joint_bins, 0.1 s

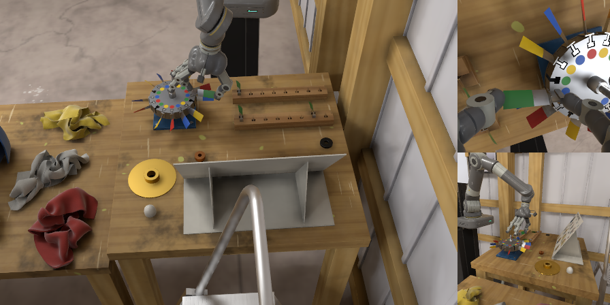R joints 25 29 33 100 -49 73 101, 590 -37 134, -5 -17 -98, -17 -97 17, 68, tips 0 -46 176, 30 95 176, 0 45 178, -30 107 171. Torso joints 749. Base. Camera 1717 162 1217, -63 -7 -77, -8 100 -3

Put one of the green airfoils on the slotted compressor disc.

128 131 127 127 128 126 133 89 128 128 128 128 128 128 128 128 128 128 128 128 128 128 128 128
